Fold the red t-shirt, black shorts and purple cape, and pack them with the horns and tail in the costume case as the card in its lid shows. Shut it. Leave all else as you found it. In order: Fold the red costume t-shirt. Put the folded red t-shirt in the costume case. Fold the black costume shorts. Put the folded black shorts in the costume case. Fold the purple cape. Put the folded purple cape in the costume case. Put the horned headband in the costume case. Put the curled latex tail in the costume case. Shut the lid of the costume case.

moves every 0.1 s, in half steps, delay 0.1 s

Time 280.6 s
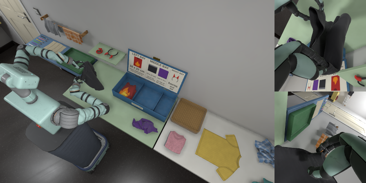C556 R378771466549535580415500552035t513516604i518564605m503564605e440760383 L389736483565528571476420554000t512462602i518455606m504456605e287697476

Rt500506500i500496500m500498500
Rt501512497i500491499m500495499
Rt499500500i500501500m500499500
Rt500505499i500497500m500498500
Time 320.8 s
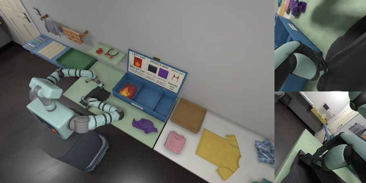C556 R372829440467591525428459555000t514538603i518547606m502542603e466787380 L413820476501596528422483560000t514464602i517453605m503458603e324771481

R515518485505500508500 L526530476506500502500
R517520485505500508500 L526534476506500502500
R515520485508500507500 L524534478504500502500
R511516489506500506500 L519528481504500502500
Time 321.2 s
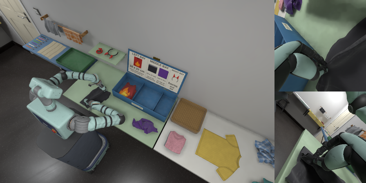C556 R376833437462588528430453554000t514538603i518547606m502542603e468790374 L419827472498595531422479559000t514464602i517453605m503458603e330774479

R507512492504500504500 L513520487
R502506496 L505510492
hold
hold
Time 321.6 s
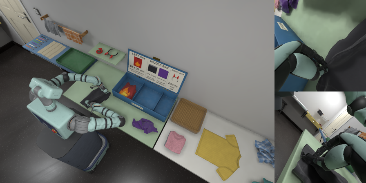C556 R377835436460586530431450552000t514538603i518547606m502542603e469792370 L422831470497595532422478559000t514464602i517453605m503458603e334776476

L498496500
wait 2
R498498500 L498496500
R496498502
hold
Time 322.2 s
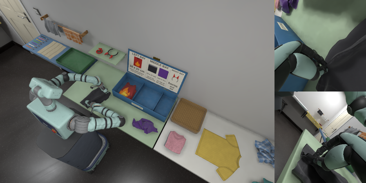C556 R377835436460586530431450553000t514538603i518547606m502542603e468792370 L422831470498595532422478559000t514464602i517453605m503458603e334776476

hold
hold
R500500496500500502500 L500500498502500500500
R502502494502500502500 L502506496
R502504494504500502500 L505510492502500500500
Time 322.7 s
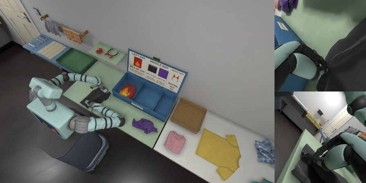C556 R377836436459586530432449552000t514538603i518547606m502542603e468792370 L422832470497594533422477559000t514464602i517453605m503458603e334777476

R504506494504500504500 L509514491502500502500
R506506494504500504500 L509514491502500502500
R505506492504500504500 L509514491504500500500
R505506492504500504500 L509516491
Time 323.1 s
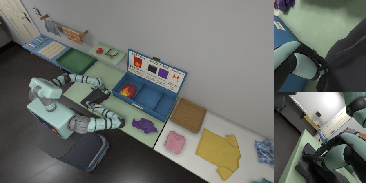C556 R378837435457584532433446551000t514538603i518547606m502542603e469793367 L424835468496594534423476558000t514464602i517453605m503458603e337778474

R504506494504500504500 L507514490502502500500
R502506494 L507512492502502502500
R502504496502500502500 L504508494
R500500498
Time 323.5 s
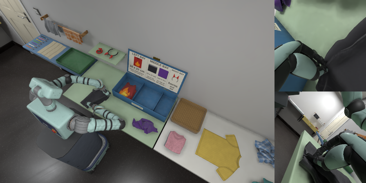C556 R379839434455582534435443550000t514538603i518547606m502542603e469794365 L426839467496593536423474559000t514464602i517452605m503458603e340780472

hold
hold
hold
Rt503524487i498479490 Lt502476487i499520490
R498496498498500498500t502514493i499486494m502498499 L498498498500500498500t501486494i499513495m501501500
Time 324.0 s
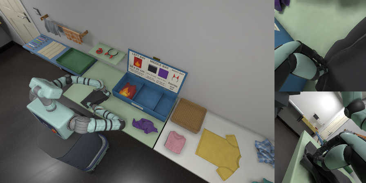C556 R380839434454582535435442550000t514538603i518547606m502542603e469794364 L426839466496593536423474559000t514464602i517452605m503458603e340780472

R498496498496500496500t500498500i499497498m501504501 Lt499500500i500503499m501495502
R498498500496500496500t499493502i499501500m501505502 L498496498498498498500t498507502i501498500m501493502
R498498500496500496500t499486502i500506500m501511502 L498496498496498496500t498512502i501494500m500489502
R498498498496500494500t499491501i500502500m501506501 Lt498510502i501496500m500493501
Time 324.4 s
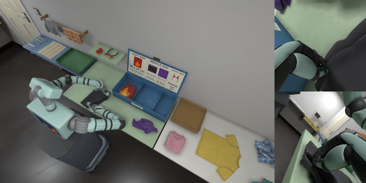C556 R380839434456584533434445551001t513534604i518548606m503547605e469793365 L426839466497594535422476558002t513467604i518452605m504452605e340780472

R498496498496500494500t500490500i500506500m500508500 L500496500498500496500t500509500i500493500m500493500
R498496500496498496500t500498500i500501500m500501500 L500496498t500502500i500498500m500499500
R498498500498498496500t500495500i500506500m500505500 L498498498498500498500t500505500i500495500m500496500
R498498500498500496500t500496500m500504500
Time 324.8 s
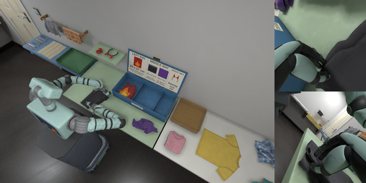C556 R380840434459586530431449552017t513524605i518554606m504554606e470791368 L427839466499594533422479559018t512476605i518445605m504445605e338781472

Lt500503500m500497500
R498496498
hold
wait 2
R502500496498500498500 L504498494498500498500
